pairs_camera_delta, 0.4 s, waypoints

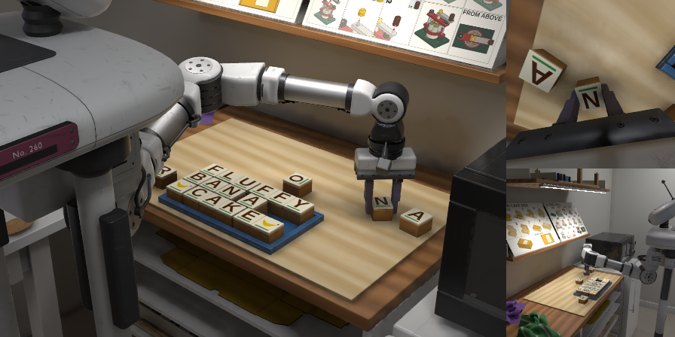R 255 76 1492, 1 89 46, -100 2 -2, 39. Base. Camera 1624, 0 -89 -45

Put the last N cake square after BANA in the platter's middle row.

position x=+0 y=-15 z=-8 rotation rx=+0.0 ry=+0.0 rz=-0.1 grip=-1 | base forward=+0 left=+0 turn_left=+0.0
